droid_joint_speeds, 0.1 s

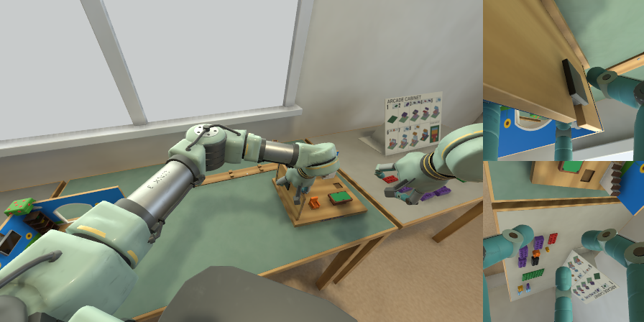R joints 105 54 -99 115 91 -88 76, 581 -281 229, 59 -4 -81, 78 28 56, 49, tips 0 -41 146, 25 15 147, -24 14 147. L joints 88 4 -96 83 -156 109 167, 604 -10 113, 47 19 -86, -49 87 -8, 46, tips 0 34 147, 25 -15 147, -26 -15 147. Torso joints 300. Base. Camera 108 24 587, 74 24 -63, 31 -95 0

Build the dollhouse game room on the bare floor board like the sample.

[0.00, 0.00, 0.00, 0.00, 0.00, 0.00, 0.00, 0.66, 0.000, 0.000, 0.000, 0.000, 0.000, 0.000, 0.000, 0.000, 0.000, 0.14, 0.01, 0.02, 0.14, 0.06, 0.14, 0.00, 0.67, 0.000, 0.000, 0.000, 0.000, 0.000, 0.000, 0.000, 0.000, 0.000, 0.000, 0.000, 0.000, 0.00]
